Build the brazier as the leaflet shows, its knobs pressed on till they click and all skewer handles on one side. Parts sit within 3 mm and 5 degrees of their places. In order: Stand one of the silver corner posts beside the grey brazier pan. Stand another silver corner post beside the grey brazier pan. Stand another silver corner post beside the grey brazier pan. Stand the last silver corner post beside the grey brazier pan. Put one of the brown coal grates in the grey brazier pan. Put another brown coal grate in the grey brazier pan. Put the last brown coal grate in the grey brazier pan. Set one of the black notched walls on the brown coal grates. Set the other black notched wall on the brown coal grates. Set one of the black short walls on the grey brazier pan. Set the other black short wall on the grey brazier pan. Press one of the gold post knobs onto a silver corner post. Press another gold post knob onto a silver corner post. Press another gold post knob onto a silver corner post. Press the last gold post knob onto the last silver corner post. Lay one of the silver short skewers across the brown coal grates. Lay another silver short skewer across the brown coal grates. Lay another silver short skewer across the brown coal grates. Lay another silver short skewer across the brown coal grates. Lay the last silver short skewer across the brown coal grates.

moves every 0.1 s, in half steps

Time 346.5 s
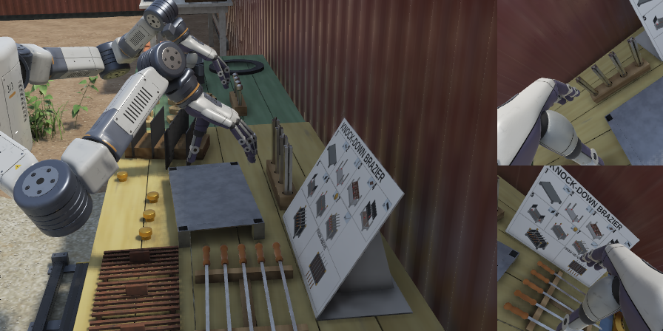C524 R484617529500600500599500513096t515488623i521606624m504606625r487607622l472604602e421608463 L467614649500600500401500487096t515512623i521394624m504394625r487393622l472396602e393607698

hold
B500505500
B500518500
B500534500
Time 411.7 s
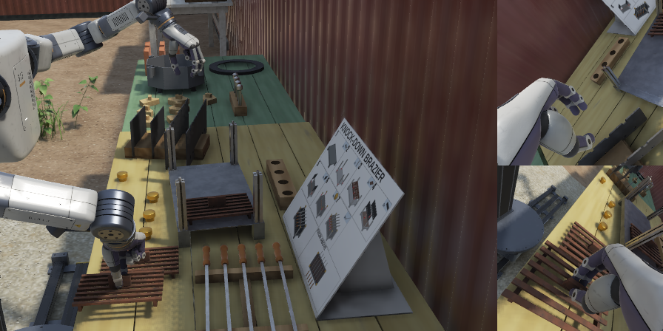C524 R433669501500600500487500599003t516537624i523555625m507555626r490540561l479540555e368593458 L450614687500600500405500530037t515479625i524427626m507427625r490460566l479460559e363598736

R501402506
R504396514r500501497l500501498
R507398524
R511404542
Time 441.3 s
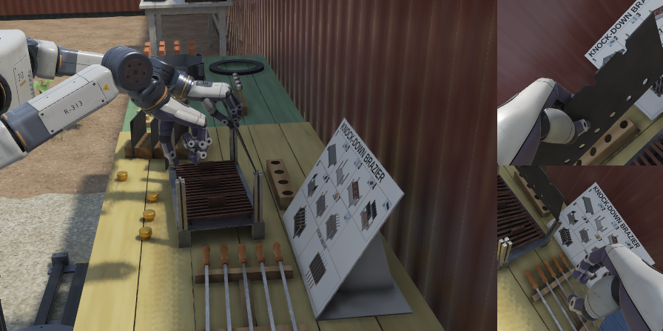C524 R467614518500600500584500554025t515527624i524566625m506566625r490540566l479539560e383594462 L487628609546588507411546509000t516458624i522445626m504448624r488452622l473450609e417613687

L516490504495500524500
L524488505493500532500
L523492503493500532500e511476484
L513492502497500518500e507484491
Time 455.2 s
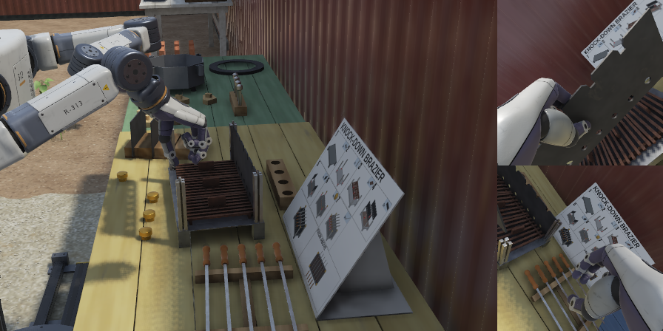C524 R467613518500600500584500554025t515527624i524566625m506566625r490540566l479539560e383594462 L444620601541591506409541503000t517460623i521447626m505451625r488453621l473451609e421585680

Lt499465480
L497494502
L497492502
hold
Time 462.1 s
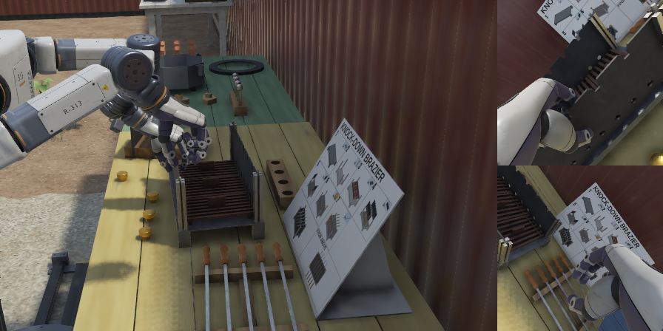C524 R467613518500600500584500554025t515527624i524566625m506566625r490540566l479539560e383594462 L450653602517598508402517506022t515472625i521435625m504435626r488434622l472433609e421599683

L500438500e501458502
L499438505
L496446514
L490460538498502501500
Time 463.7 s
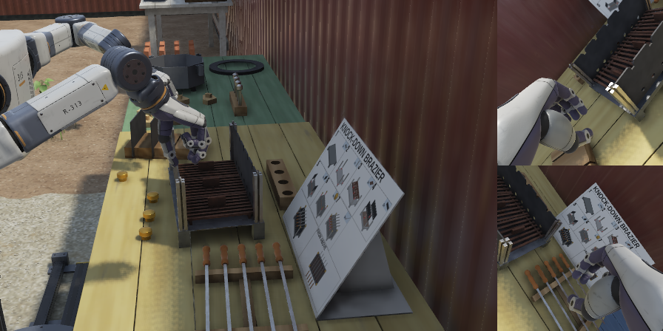C524 R467613518500600500584500554025t515527624i524566625m506566625r490540566l479539560e383594462 L433636666512599501403512520022t515472625i521435625m504435626r488434622l472433609e354592738

L472512607498506504500
L472516607498508504500
L471520605499508503500
L471524605499508503500
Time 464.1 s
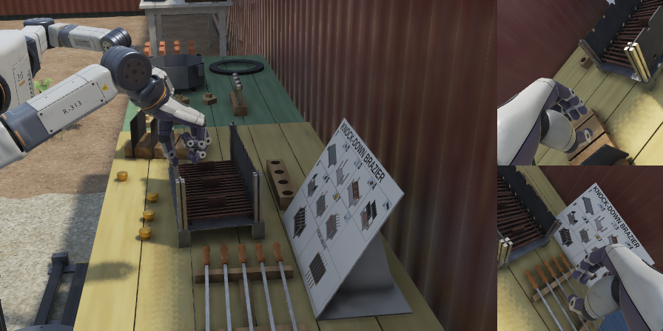C524 R467613518500600500584500554025t515527624i524566625m506566625r490540566l479539560e383594462 L426640691510599499404510526022t515472625i521435625m504435626r488434622l472433609e328594738

L472528602499506503500e424506482
L477530590499506503500e444506484
L481530571498506501500e462508487
L488528547e483500494
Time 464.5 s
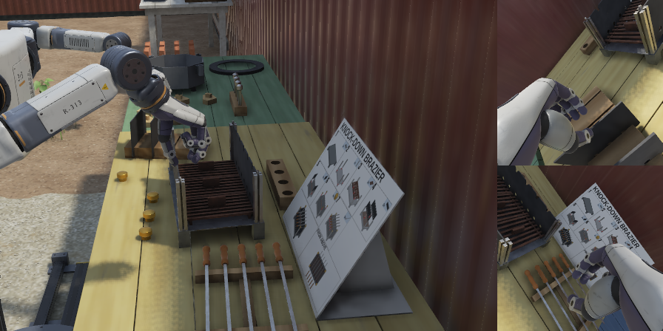C524 R467613518500600500584500554025t515527624i524566625m506566625r490540566l479539560e383594462 L422645707509600497405509529022t515472625i521435625m504435626r488434622l472433609e315595735

L493524527501502502500e492498498
L496514509
L501504502
hold
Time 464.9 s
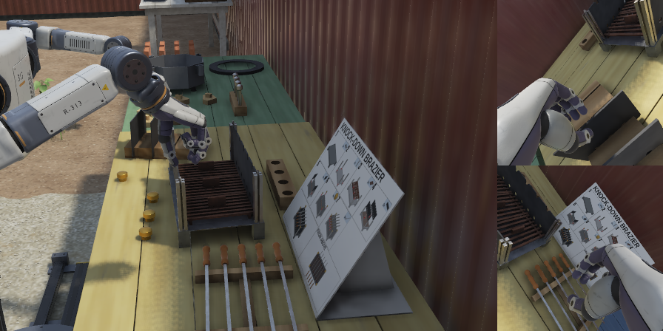C524 R467613518500600500584500554025t515527624i524566625m506566625r490540566l479539560e383594462 L421649710508600497405509530022t515472625i521435625m504435626r488434622l472433609e314594735

L500500500
L500502500
L500510500
L502522499
L502542499500498500500
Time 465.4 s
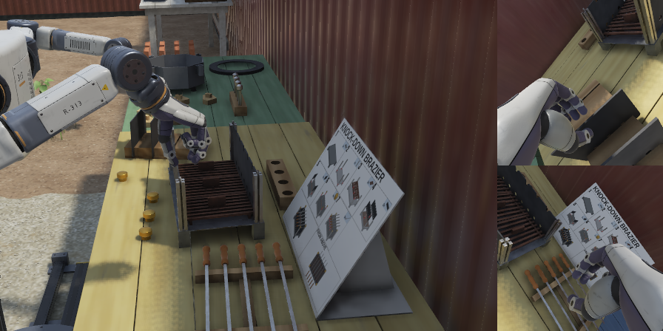C524 R467613518500600500584500554025t515527624i524566625m506566625r490540566l479539560e383594462 L421651710508600497405508530022t515472625i521435625m504435626r488434622l472433609e315594735

L502556499
L502560499
L502554499t500494500i500504501m500506500r500505500l500505500
L500538500
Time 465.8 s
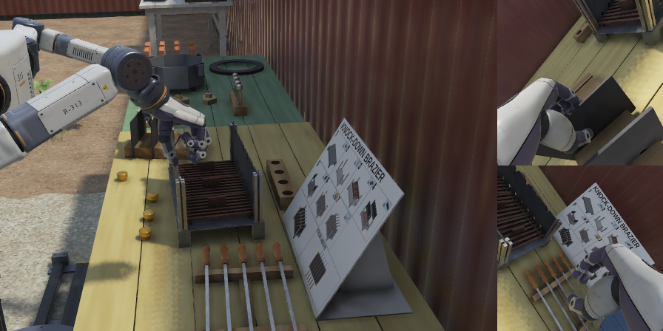C524 R467613518500600500584500554025t515527624i524566625m506566625r490540566l479539560e383594462 L421663710508600497405508529020t515471625i521435625m504436626r488435622l472433609e318594736

L500524500t500494500i500505500m500506500r500505500l500505500
L499512498t500494500i500507500m500506500r500505500l500505500
Lt500495500i500507500m500506500r500505500l500505500
L500500500t500495500i500507500m500506500r500505500l500505500
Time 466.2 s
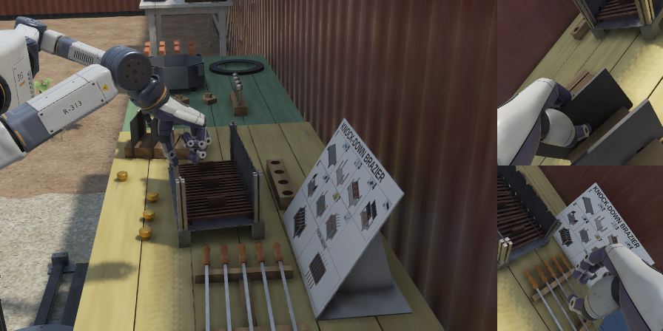C524 R467613518500600500584500554025t515527624i524566625m506566625r490540566l479539560e383594462 L421666710508600497405509529005t515463625i521443626m504444626r488442622l472440609e319594736

Lt500494499i500507499m500505499r500505500l500505500
Lt500495498i499504498m500501499r500508500l500508500
Lt501487495i499508496m500502498
Lt502479491i499512495m501504497
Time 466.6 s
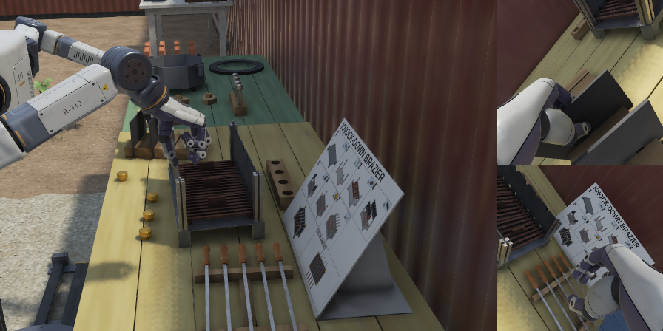C524 R467613518500600500584500554025t515527624i524566625m506566625r490540566l479539560e383594462 L421666710508600497405508529000t515461624i521445626m504448625r488450622l472448609e319594736

Lt502478490i499513494m501505497
Lt502479491i499514495r501504498
hold
Lm500505498
Li498514494
hold
L502496499
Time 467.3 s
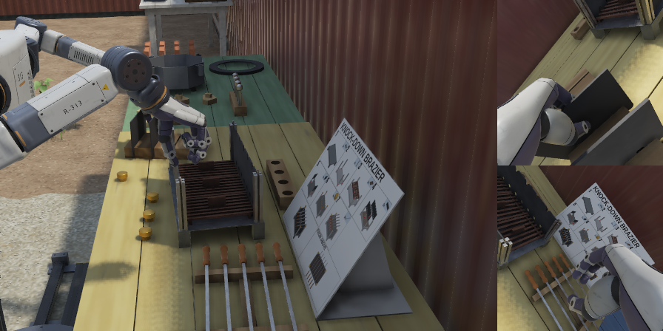C524 R467613518500600500584500554025t515527624i524566625m506566625r490540566l479539560e383594462 L421666710508600497405509529000t516459624i521446626m504448625r488451622l472450609e319594736

hold
hold
hold
L500486500
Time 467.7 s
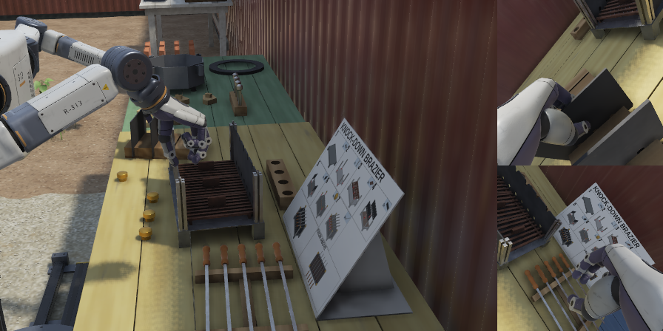C524 R467613518500600500584500554025t515527624i524566625m506566625r490540566l479539560e383594462 L422666710508600497405508529000t516459624i521446626m504448625r488451622l472450609e319594736

L500476500
L499458498
L498442497
L505430492501504497500e487504494
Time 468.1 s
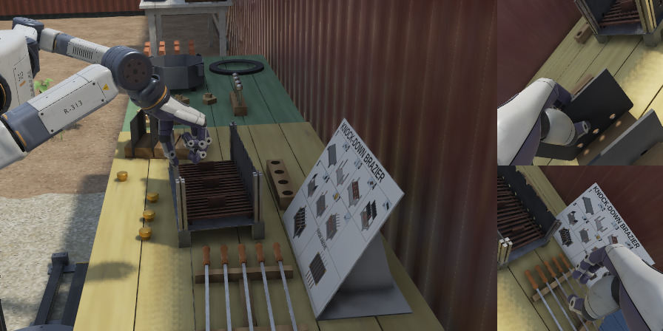C524 R467613518500600500584500554025t515527624i524566625m506566625r490540566l479539560e383594462 L422660710508600497405509529000t516459624i521446626m504448625r488451622l472450609e317593736

L511428484500510496500e502506499
L522430471499522494500e516506504
L530436459499530494500e533504509
L535438454499534491500
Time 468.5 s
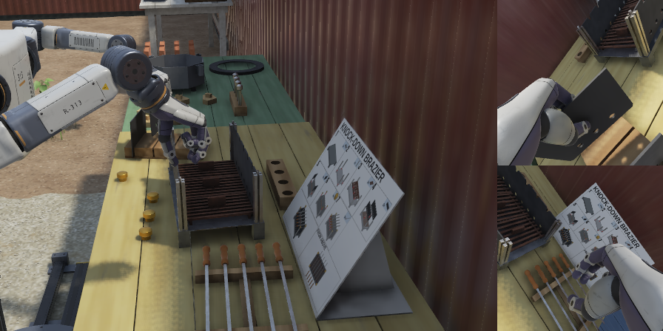C524 R467613518500600500584500554025t515527624i524566625m506566625r490540566l479539560e383594462 L426644704512599495410513542000t516460624i521446626m504448625r488452621l472450609e320595736

L537446453497534490500
L537450453495534491500
L537454453495534491500
L539456452495536491500
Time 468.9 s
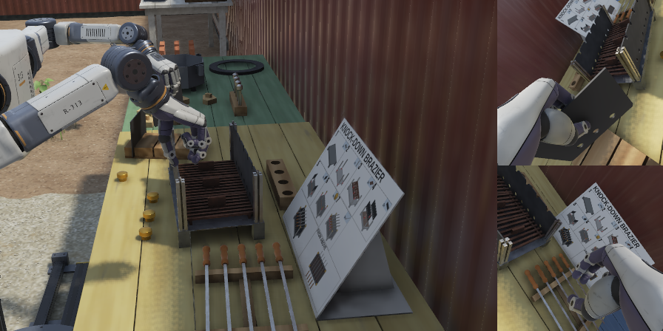C524 R467613518500600500584500554025t515527624i524566625m506566625r490540566l479539560e383594462 L434634694516598489425519563000t516460624i521446626m504448625r488452621l472450609e331594738

L539460452495536491500
L538462450495536491500
L536464451493536492500t500480491m500504498
L537468453493534492500
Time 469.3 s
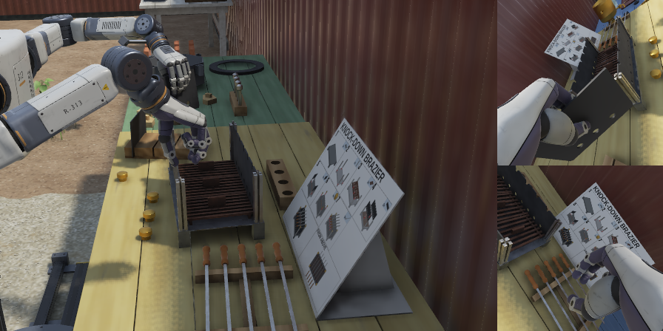C524 R467613518500600500584500554025t515527624i524566625m506566625r490540566l479539560e383594462 L442626683518597481445526579000t516460624i521446626m504448625r488452621l472450609e345592739

L539468452493534492500
L539472452491536493500
L539474452491536493500
L539478452491536496500e580492478
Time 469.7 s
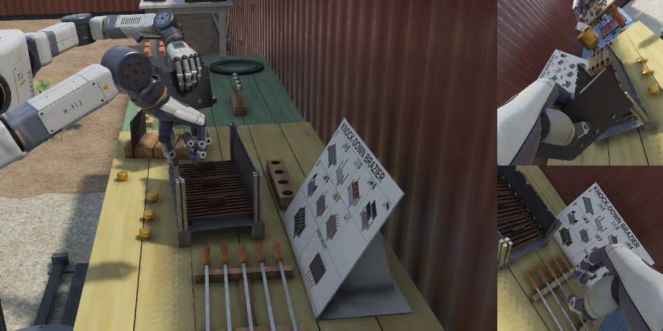C524 R467613518500600500584500554025t515527624i524566625m506566625r490540566l479539560e383594462 L449621674516595472466532588000t515460624i521446626m504448625r488452621l472450609e362591736

L539480452491536496500
L540486453492534495500
L536494455494532497500
L529502462492526498500
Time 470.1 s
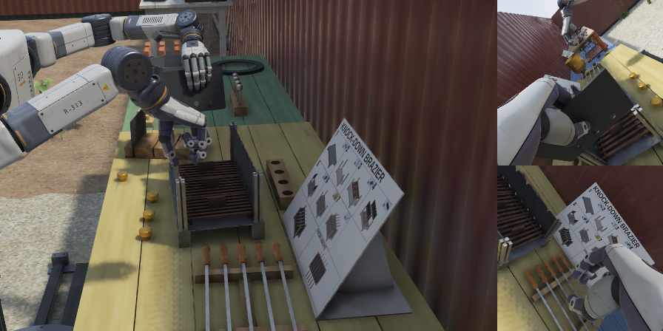C524 R467613518500600500584500554025t515527624i524566625m506566625r490540566l479539560e383594462 L458618662510592462493539592000t515460624i521446626m504448625r488452621l472450609e379591730

L522510471495520499500
L512516486497512499500
Re500498500 L504516495499506498500e512520493
L500510500
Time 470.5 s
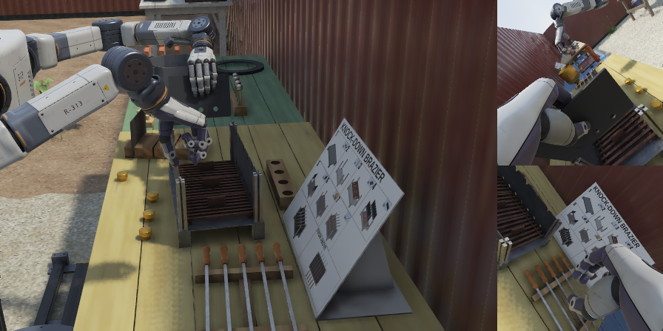C524 R467613518500600500584500554025t515527624i524566625m506566625r490540566l479539560e383594462 L461622658506591458503541591000t515460624i521446626m504448625r488452621l472450609e386594726

hold
hold
hold
hold
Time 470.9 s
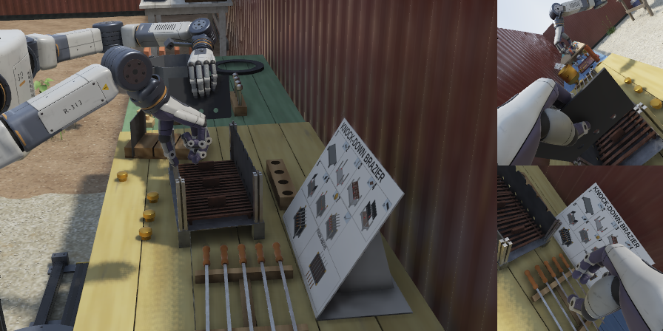C524 R467613518500600500584500554025t515527624i524566625m506566625r490540566l479539560e383593462 L461622658506591458503541591000t515460624i521446626m504448625r488452621l472450609e386595726

L498500497497500499500
L497504495
L499508494495500499500
L499510494494500497500
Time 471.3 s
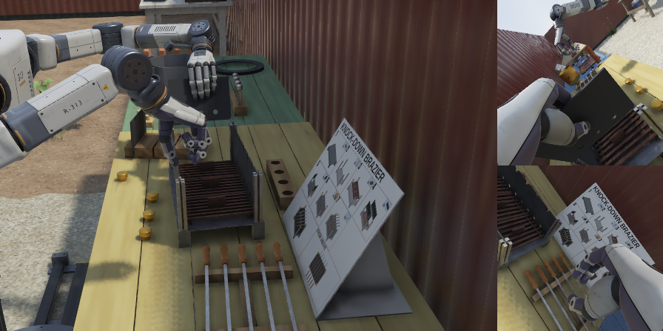C524 R467613518500600500584500554025t515527624i524566625m506566625r490540566l479539560e383593462 L461623657507590456503543590000t515460624i521446626m504449625r488452621l472450609e386596726

L498510497
L499508498
Lm500503499r500503498
hold
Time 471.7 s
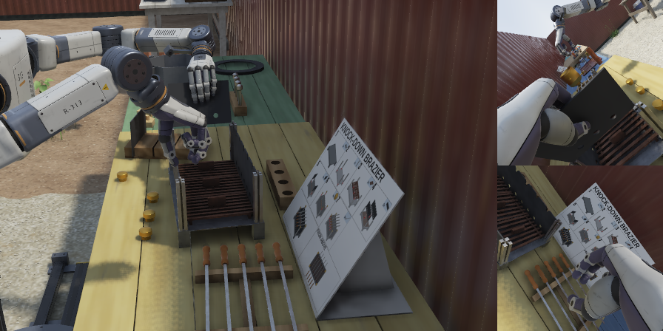C524 R467613518500600500584500554025t515527624i524566625m506566625r490540566l479539560e383593462 L461626656508589455504545589000t515460624i521446626m504448625r488452621l472450609e386598726

hold
L498500501
L498502501
L498502504499502498500
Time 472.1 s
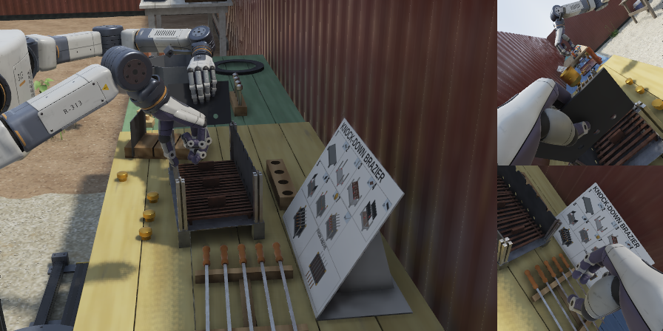C524 R467613518500600500584500554025t515527624i524566625m506566625r490540566l479539560e383593462 L461626656507589455504545589000t515460624i521446626m504449625r488452621l472450609e386598726

L499502505
L499502505e500512500
L499502505e496518500
L498500504e500508500
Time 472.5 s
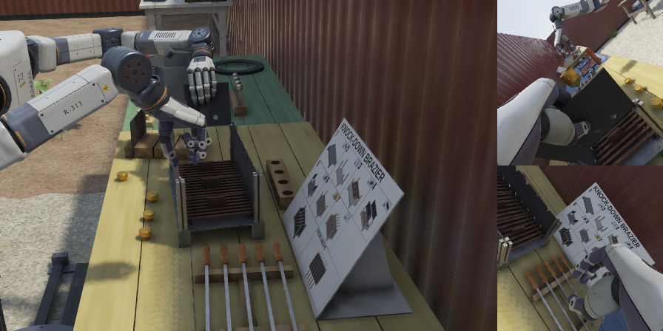C524 R467614518500600500584500554025t515527624i524566625m506566625r490540566l479539560e383594462 L461627657508589454505545589000t515460624i521446626m504449625r488452621l472450609e385600726

L498500501503500501500
L500498493514498504500
L503492482524500505500
L505494474531500505500
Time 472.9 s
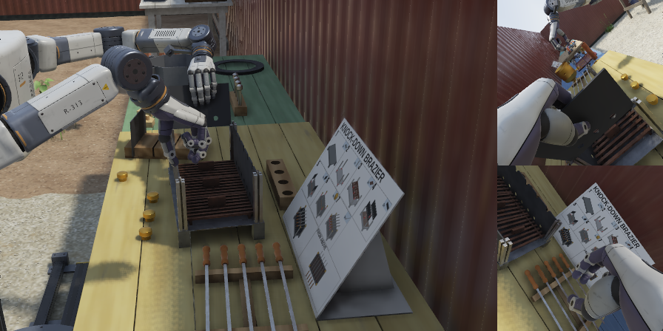C524 R467613518500600500584500554025t515527624i524566625m506566625r490540566l479539560e383594462 L461628656506593462504537593000t515460624i521446626m504449625r488452621l472450609e387598725

L504496475531500505500
L502496483521500504500
hold
hold
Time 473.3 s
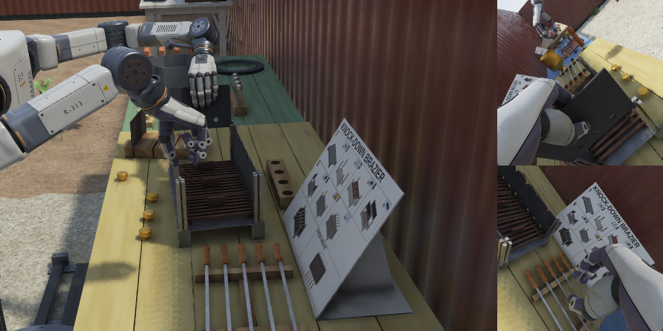C524 R467613518500600500584500554025t515527624i524566625m506566625r490540566l479539560e383594462 L462628653503597477503523597000t515460624i521446626m504449625r487452621l472450609e392594722

hold
L500496500
hold
L500498496504500500500t499480492r501502499
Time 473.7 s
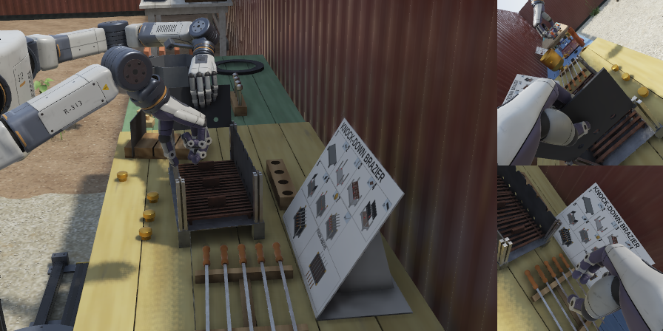C524 R467613518500600500584500554025t515527624i524566625m506566625r490540566l479539560e383594462 L462628653503597477503523597000t515460624i521446626m504449625r488452621l472450609e392594722

L500502493510500501500
L502510487513500502500
L503522485515500503500
L500536488513500502500
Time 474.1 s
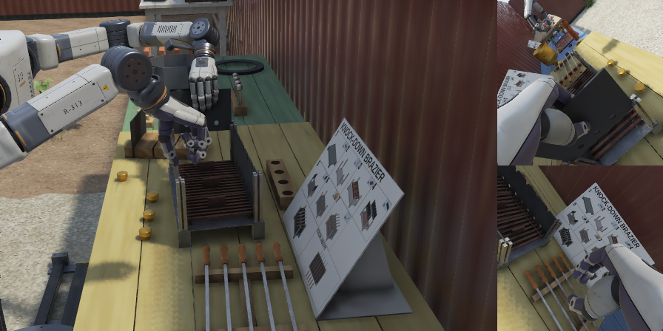C524 R467613518500600500584500554025t515527624i524566625m506566625r490540566l479539560e383594462 L462630652502599484503516599000t515460624i521446626m504448625r488451621l472450609e394593720

L500546496507500500500e505508497
L499554498e500512500
L500554500
L499554498
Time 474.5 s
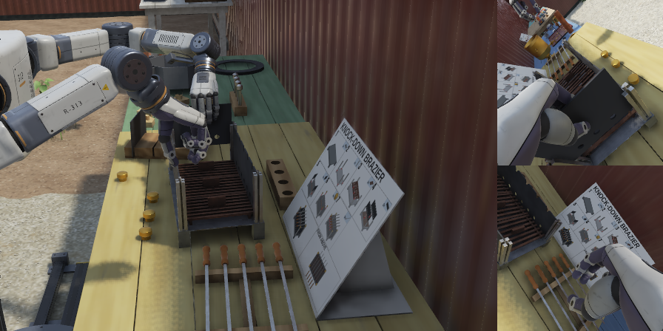C524 R467613518500600500584500554025t515527624i524566625m506566625r490540566l479539560e383594462 L462641651501599488502512599000t515460624i521446626m504448625r488451621l472450609e395595719

L500554500
L500550500
L499544498
L499532498
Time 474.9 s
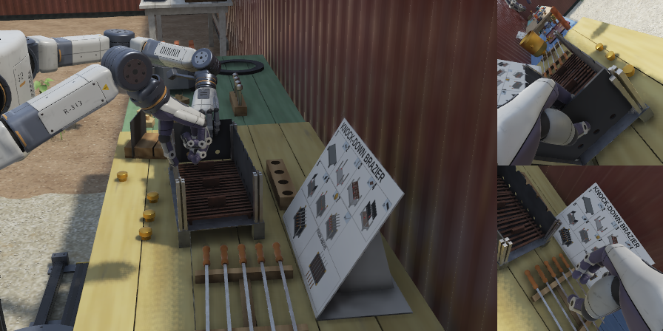C524 R467613518500600500584500554025t515527624i524566625m506566625r490540566l479539560e383594462 L462653651501599488502512599000t515460624i521446626m504449625r488452621l472450609e395601719

L500520500
L500510500
hold
hold
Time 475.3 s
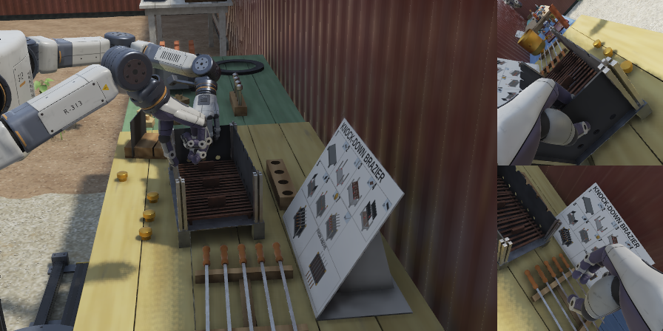C524 R467613518500600500584500554025t515527624i524566625m506566625r490540566l479539560e383594462 L462657651502599488502512599000t515460624i521446626m504449625r488452621l472450609e395603719

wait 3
L499498498
hold
Lt500480491m501503498r500501499
hold
hold
L499500498t500490496i500507497m500502499r500501500
L499498498t500500501i500501500m499500500r500501500
